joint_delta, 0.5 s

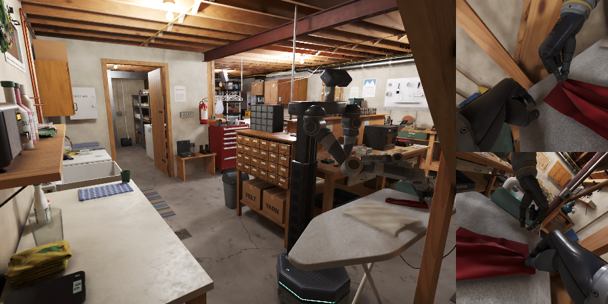R joints -9 52 -43 38 80 -55 -70, 548 154 73, 2 24 -97, 8 97 25, 0, tips 15 40 126, 16 54 126, 6 45 63, -10 43 56, -22 42 51. L joints 64 5 -46 97 34 -56 -31, 512 259 81, 26 -14 -96, -95 13 -28, 0, tips 15 -35 124, 16 -58 126, 6 -44 74, -10 -40 66, -21 -39 60. Torso joints 701. Base. Camera 917 -1456 630, -78 58 -21, 60 80 -1

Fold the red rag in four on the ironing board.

R533464528520580499410500t502521493i504481493m500500500r500499500l500500500 L500500500500500500501500
